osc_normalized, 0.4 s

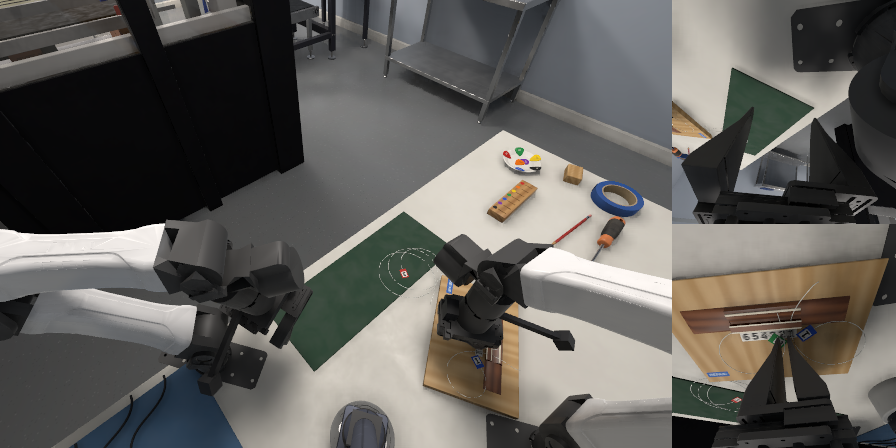R 203 -183 29, 0 3 -100, -100 -3 0, 10. L 110 194 79, 32 -16 -93, 30 95 -6, 75. Camera -85 20 642, 63 16 -76, 25 -97 0

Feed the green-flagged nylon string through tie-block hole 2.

[0.008, -0.041, 0.081, 0.328, -0.012, -0.061, 0.73, 0.000, 0.000, 0.000, 0.000, 0.000, 0.000, -1.00]
